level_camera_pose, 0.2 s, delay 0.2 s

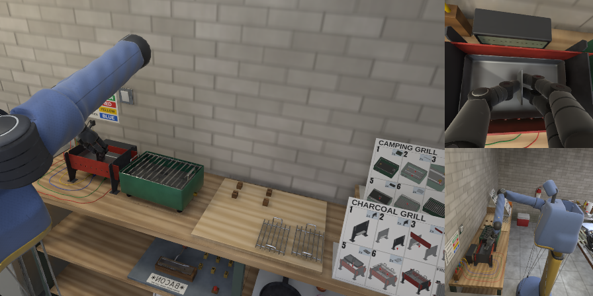R -567 790 1347, 23 90 36, 93 -10 -36, 0, tips 0 -8 175, 15 12 177, -15 12 178. Base. Camera 932, 3 48 88, 100 -5 0
R358697587523590536593490464000t500500500i500500500m500500500 B500500500

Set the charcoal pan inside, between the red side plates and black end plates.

R358703587523590536593490464000t500518490i500484493m500484492
